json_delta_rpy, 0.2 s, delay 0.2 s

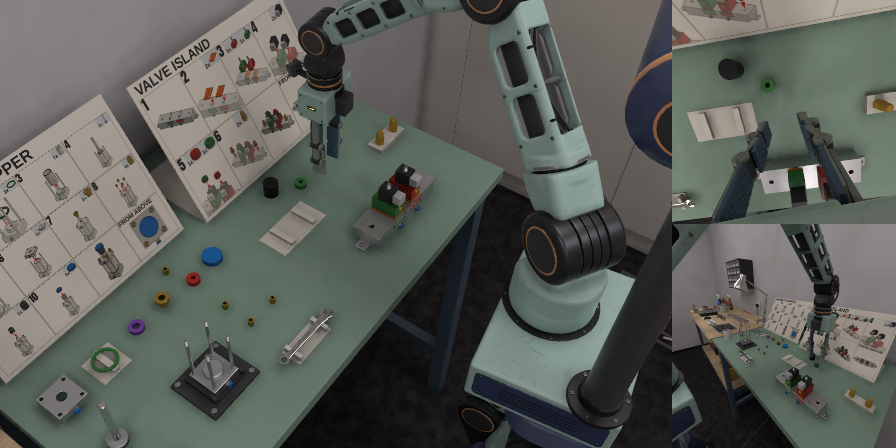R 522 -183 97, -1 0 -100, -4 -100 0, 41. Base. Camera 8 765 1115, 31 -59 -75, -89 -46 0

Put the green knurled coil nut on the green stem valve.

{"arm": {"position": {"x": 12.6, "y": 3.5, "z": -15.0}, "rotation": {"roll": 0.0, "pitch": 0.0, "yaw": 0.4}}}
